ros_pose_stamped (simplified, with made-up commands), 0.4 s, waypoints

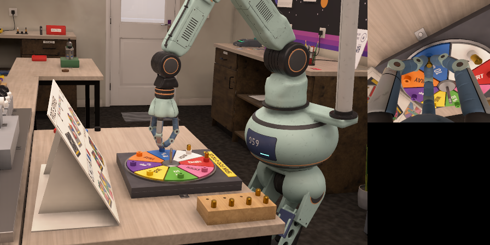R 440 -55 66, 1 0 -100, -24 97 0, 6, tips 0 -10 145, 10 6 145, -10 6 145. Base. Camera 1178 1100 500, -56 -79 -26, -82 57 5
pose: {position: {x: 0.4403, y: -0.0546, z: 0.0655}, orientation: {x: -0.122, y: 0.993, z: -0.002, w: 0.005}}
gripper: {position: 0.0060}
thumb: {thumb_x: 0.0000, thumb_y: -0.0100, thumb_z: 0.1450}
index: {index_x: 0.0099, index_y: 0.0057, index_z: 0.1448}
middle: {middle_x: -0.0102, middle_y: 0.0058, middle_z: 0.1447}
base: {forward: 0.0000, left: 0.0000, turn_left: 0.000}

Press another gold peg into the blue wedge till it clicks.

pose: {position: {x: 0.4392, y: -0.0546, z: 0.0684}, orientation: {x: -0.122, y: 0.993, z: -0.001, w: 0.001}}
gripper: {position: 0.0088}
thumb: {thumb_x: 0.0000, thumb_y: 0.0079, thumb_z: 0.1342}
index: {index_x: -0.0130, index_y: -0.0081, index_z: 0.1282}
middle: {middle_x: 0.0128, middle_y: -0.0071, middle_z: 0.1289}
base: {forward: -0.0001, left: 0.0000, turn_left: 0.000}
